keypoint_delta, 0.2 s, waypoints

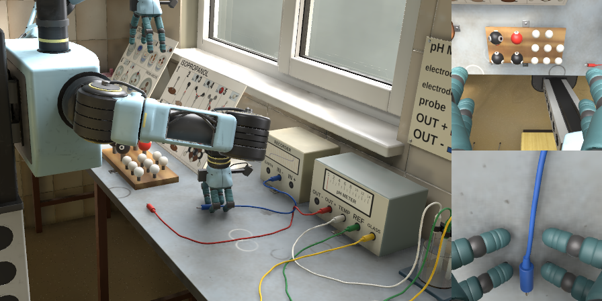R 12 671 1299, 0 100 0, 27 0 -96, 25, tips 19 -21 109, 19 20 109, -19 21 109, -19 -21 109. L -207 287 1556, 0 100 0, 52 0 -86, 112, tips 19 66 131, 19 -66 131, -19 -66 131, -19 66 131. Base. Camera 663, 2 36 93, 100 -5 0

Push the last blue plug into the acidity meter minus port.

R500502500501500494498500506t500505500i500495500m500495500r500505500 L501500500499501501499500501 B500500500
